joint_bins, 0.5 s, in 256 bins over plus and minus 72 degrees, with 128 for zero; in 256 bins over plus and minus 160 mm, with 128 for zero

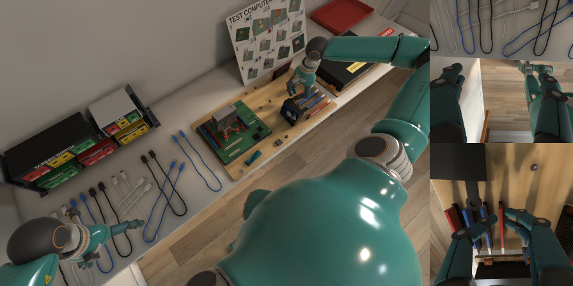R joints 66 101 -58 110 96 -73 28, 419 -437 62, 0 0 -100, 100 0 0, 12, tips 0 -15 146, 12 14 147, -12 14 147. L joints 53 137 -31 131 -52 71 -65, 303 384 218, 0 0 -100, 0 -100 0, 126, tips 0 75 145, 12 -74 147, -12 -74 147. Torso joints 426. Base. Camera 133 149 795, 38 -21 -90, -58 -81 -5

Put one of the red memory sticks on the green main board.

126 126 127 128 126 131 128 23 128 128 128 128 128 128 128 128 128 128 128 128 128 128 128 128 255 128 128 128 128 128 128 128 128 128 128 128 128 128
